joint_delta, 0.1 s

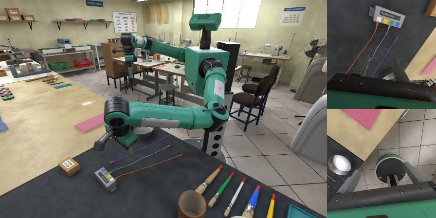R joints 107 7 -87 80 -74 98 -106, 574 74 1145, 0 0 -100, 0 -100 0, 110. L joints 59 66 -36 64 -93 106 -141, 591 630 1003, 4 -32 -95, 69 -67 26, 56. Torso joints 624. Camera 500 1119 1425, -12 -88 -47, -99 14 0

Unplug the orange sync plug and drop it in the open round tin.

L524467447471390465453500
